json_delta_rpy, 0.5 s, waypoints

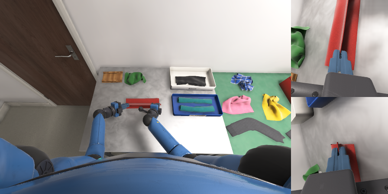R 520 -90 37, 73 -31 -61, -64 -1 -77, 2. L 521 137 36, 56 -65 -51, -67 0 -74, 2. Base. Head 0 60. Camera 96 0 896, 50 0 -87, 0 -100 0

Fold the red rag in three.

{"right": {"position": {"x": -6.0, "y": -2.0, "z": -6.0}, "rotation": {"roll": -0.6, "pitch": 0.0, "yaw": -0.3}, "grip": 0.18}, "left": {"position": {"x": -4.0, "y": 4.0, "z": -8.0}, "rotation": {"roll": 0.6, "pitch": 0.2, "yaw": 0.6}, "grip": 0.18}, "base": {"forward": 0.1, "left": 0.4, "turn_left": 0.0}}
